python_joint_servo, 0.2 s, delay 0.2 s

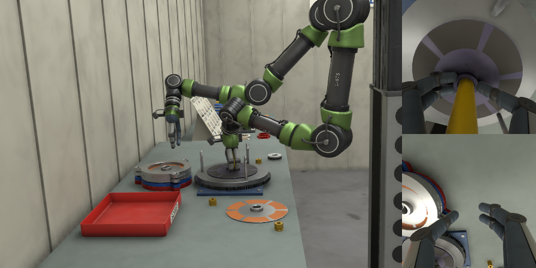R joints 3 37 66 43 -101 96, 680 -173 111, 0 4 -100, 0 -100 -4, 36, tips 0 -28 146, 12 26 147, -12 26 147. L joints -25 0 109 29 -81 133, 440 -1 45, 0 1 -100, 26 -96 -1, 30, tips 0 20 127, 12 -27 131, -12 -27 131. Torso joints 673. Base. Camera 301 1611 519, 15 -97 -20, -99 -14 -6
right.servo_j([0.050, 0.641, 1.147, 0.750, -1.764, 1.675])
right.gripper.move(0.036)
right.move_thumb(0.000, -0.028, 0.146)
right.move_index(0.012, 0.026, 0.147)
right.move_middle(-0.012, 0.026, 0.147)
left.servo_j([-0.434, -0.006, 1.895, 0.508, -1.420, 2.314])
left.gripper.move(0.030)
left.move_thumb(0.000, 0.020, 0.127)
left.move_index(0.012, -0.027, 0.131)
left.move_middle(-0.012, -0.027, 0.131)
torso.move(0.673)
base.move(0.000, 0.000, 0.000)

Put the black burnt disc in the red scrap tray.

right.servo_j([0.050, 0.638, 1.153, 0.750, -1.765, 1.677])
right.gripper.move(0.037)
right.move_index(0.012, 0.027, 0.147)
right.move_middle(-0.012, 0.027, 0.147)
left.servo_j([-0.451, 0.030, 1.962, 0.469, -1.531, 2.380])
left.gripper.move(0.015)
left.move_thumb(0.000, 0.000, 0.115)
left.move_index(0.012, -0.009, 0.122)
left.move_middle(-0.012, -0.008, 0.122)
